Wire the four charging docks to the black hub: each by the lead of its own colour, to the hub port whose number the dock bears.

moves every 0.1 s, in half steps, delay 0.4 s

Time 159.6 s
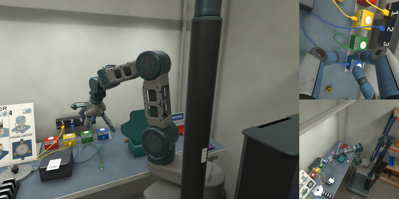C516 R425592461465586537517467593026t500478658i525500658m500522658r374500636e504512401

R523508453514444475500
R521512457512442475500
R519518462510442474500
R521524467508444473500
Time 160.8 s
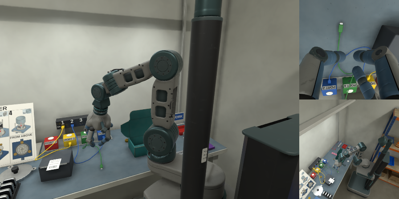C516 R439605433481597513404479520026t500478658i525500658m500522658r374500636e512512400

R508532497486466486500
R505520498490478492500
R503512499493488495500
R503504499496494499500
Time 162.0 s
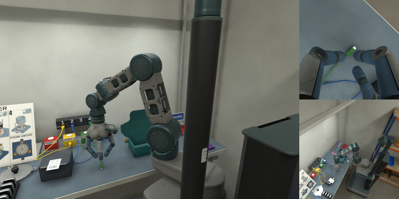C516 R443619431502600492404500472026t500478658i524500658m500522658r374500636e498515412

R497534501r498500499
R498524499r499500499
R500516500r499500498
R500510500
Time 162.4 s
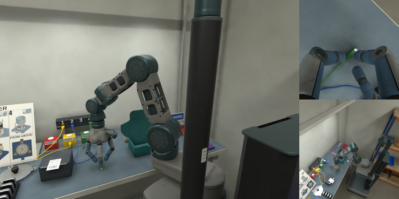C516 R442627432502600492404500472026t500478658i524500658m500522658r376500637e493517415

R501508498r499500499
R501506496r498500499
R502506494r498500499
R502506494r499500499
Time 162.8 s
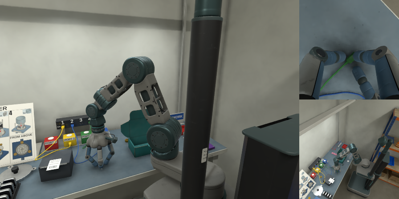C516 R442630432502600492404500471026t500478658i524500657m500522658r377500638e490518415

Rr498500498
R501504498r498500498
Ri502500501r499500499
Rr499500499
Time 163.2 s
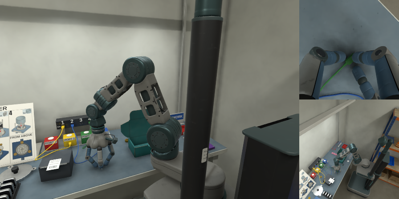C516 R442631431502600492404499472026t500478658i521500656m500522658r375500637e491517415

hold
hold
hold
R501504498i501500501
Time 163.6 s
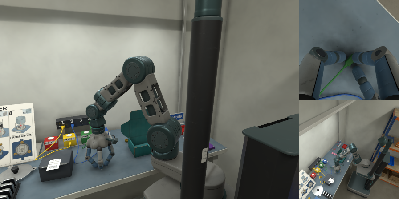C516 R442631430502600492404499472026t500478658i521500656m500522658r373500635e491517415

hold
hold
R502502501
hold
R500500500
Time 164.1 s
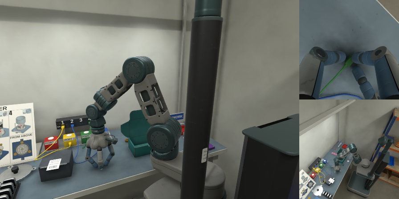C516 R443631430502600492404499472026t500478658i520500655m500522658r373500635e491517415

R500488500
R500476500
R500462500
R502456501
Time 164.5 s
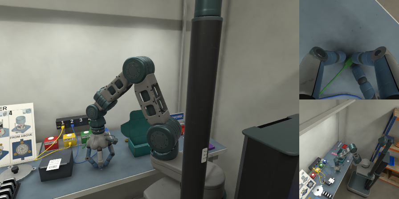C516 R443631430502600492404499472026t500478658i520500655m500522658r373500635e491517415

R502462501
R500472500
R500486500
hold
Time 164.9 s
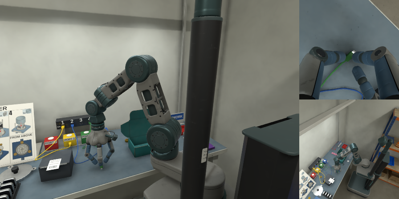C516 R443625430502600492404499472026t500478658i521500656m500522658r373500635e494516413

hold
R500500500i503500501
hold
hold
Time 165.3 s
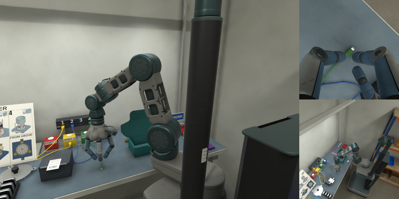C516 R443620430502600492404500472026t500478658i521500656m500522658r373500635e497515412

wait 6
R499514504
R500528506
R498536510500502500500
R499536508
R498530506
R499524502
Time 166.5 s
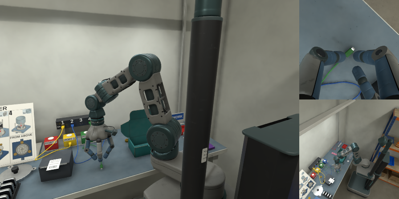C516 R443621430502600492404500472026t500478658i524500657m500522658r373500635e496515412

R500518500
R500512500
R501508498
R501506496i501500501
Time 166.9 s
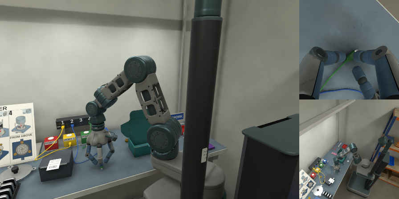C516 R442629432502600492404500473026t500478658i524500657m500522658r373500635e491517415

R502506494
R502506494
hold
hold
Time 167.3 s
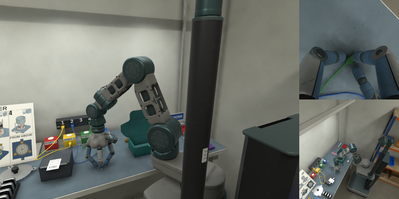C516 R442630432502600492404500472026t500478658i523500656m500522658r373500635e491518416

R501504498i502500501
hold
hold
hold
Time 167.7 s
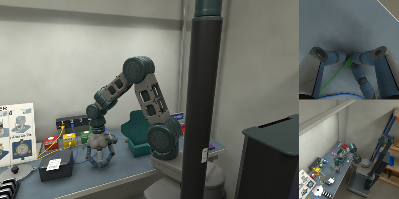C516 R443631431502600492404499473026t500478658i521500655m500522658r373500635e491517415

R501504498
R501504496i501500501
R501504496
Ri502500501
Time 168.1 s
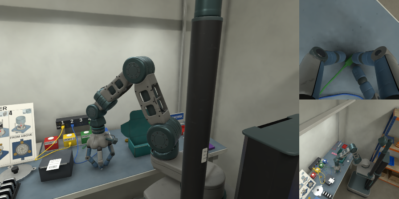C516 R443631431502600492404499473026t500478658i520500655m500522658r373500635e491517415

hold
hold
Ri502500501
hold
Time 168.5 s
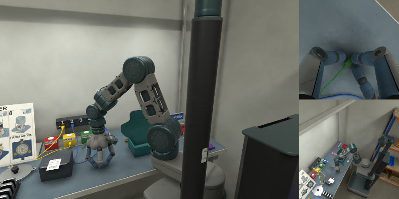C516 R443631430502600492404499473026t500478658i519500655m500522658r373500635e491517415

R501502496
hold
hold
hold
hold
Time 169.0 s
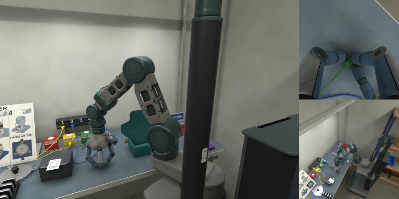C516 R443631430502600492404499473026t500478658i519500654m500522658r373500635e491517415

R501502498
hold
hold
Rt500503500m500498500
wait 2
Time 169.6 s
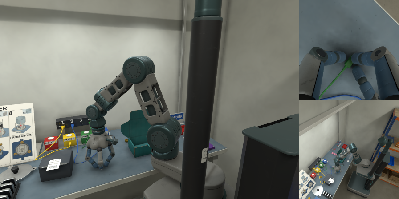C516 R443631430502600492404500473025t500478657i519500655m500522658r373500635e491517415

Rt500500501m500498500
Ri501500501m500498500
hold
Rt500498501i501501500
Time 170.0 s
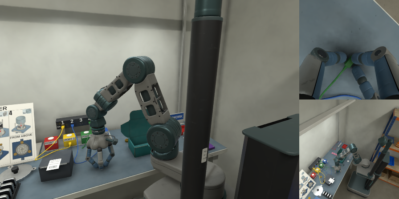C516 R443631430502600492404500473022t500480657i519500655m500521658r373500635e491517414

Ri500501500
Ri500501500
Ri500502500
Rt500497501i501502500
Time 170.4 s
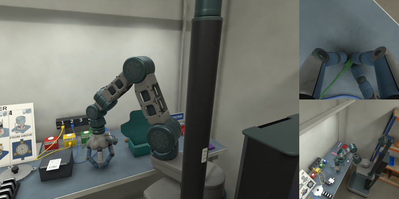C516 R443631430502600492404500473019t500481658i520500655m500519658r373500635e491517414

Ri501502501
Ri501502501
Rt500501500i501500501
Rt500504500m500498500
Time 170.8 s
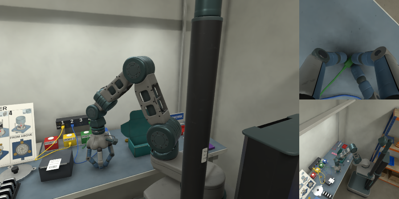C516 R443631430502600492404500473020t500481658i519500655m500519657r373500635e491517414

Rt500503500
R499502497500500500500t500503500m500498500
Rt500503500m500498500
Rm500498500
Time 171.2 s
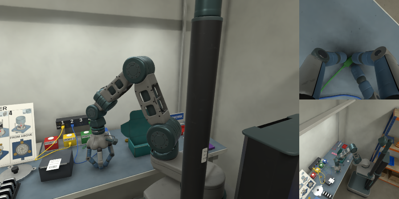C516 R443631430502600492404500473019t500481658i520500655m500519657r373500635e491517414

Rt500503500m500498500
Rt500503500m500498500
Rt500503500m500498500
Rt500503500m500498500
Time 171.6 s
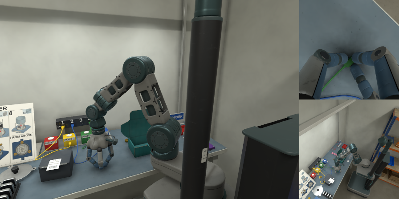C516 R443631430502600493404500473014t500484658i521500656m500517658r373500635e491517414

Rt500503500m500498500
Rt500504499
Rt500505499m500498500
Rt500506497
Rt500497500m500502500
hold
Rt500497500
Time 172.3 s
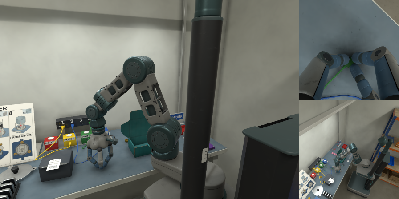C516 R443631430502600493404500473008t500488659i521500656m500515658r373500635e491517414

Rt500497500
Rm500502500
Rt500497500
Rt500497500
Rm500502500
Rt500497500
hold
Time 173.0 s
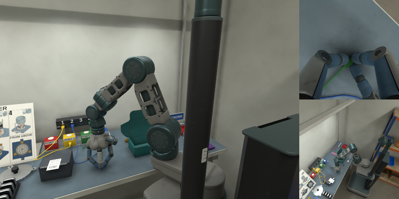C516 R443631429502600493404500473011t500485657i521500656m500515657r373500635e491517414

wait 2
R500488500
R500472500
R500460500t500495501m500504501
R502458501m500503501
R500464500m500503500
